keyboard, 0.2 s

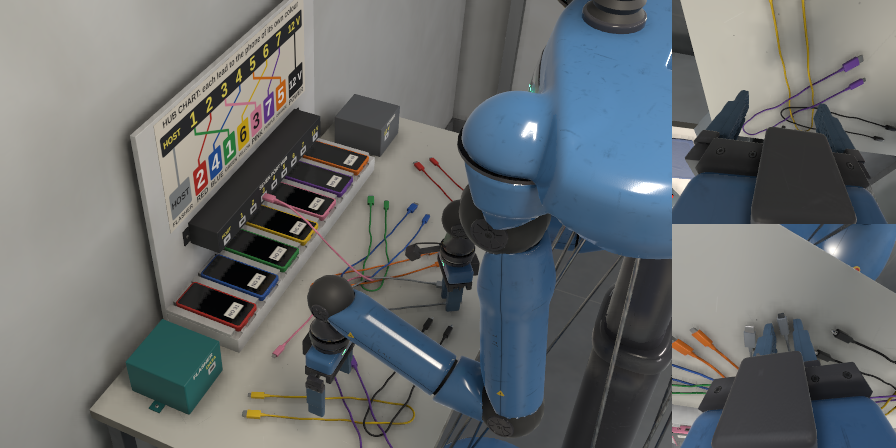R 249 1312 1251, 0 100 0, 14 0 -99, 27. L -1 1220 951, 0 100 0, 44 0 90, 94. Base. Camera 2106, 1 66 75, 100 -1 0

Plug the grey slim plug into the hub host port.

R> x27
